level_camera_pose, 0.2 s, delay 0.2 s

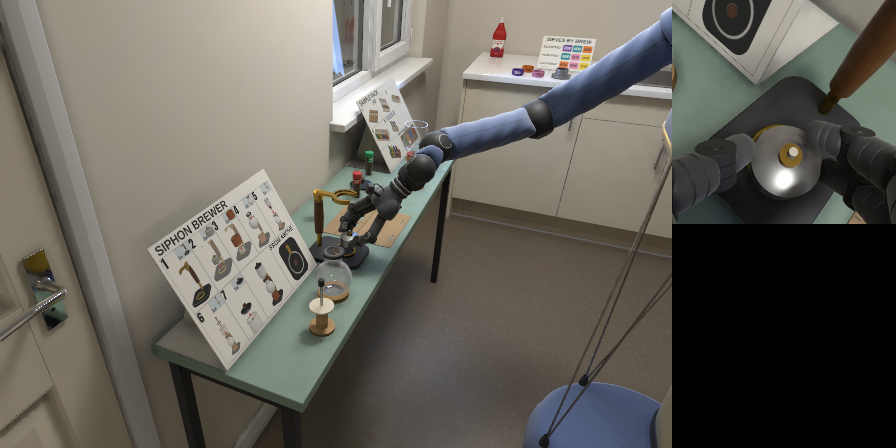R 42 704 1151, -68 73 -5, -25 -16 96, 40, tips 0 -32 176, 15 25 177, -15 35 178. Base. Camera 775, 0 50 86, 100 0 0
R510676538432573495475484596040t500500500i500500500m500500500 B500500500

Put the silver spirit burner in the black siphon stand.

R507681537432573495475484596025t500508498m500486497
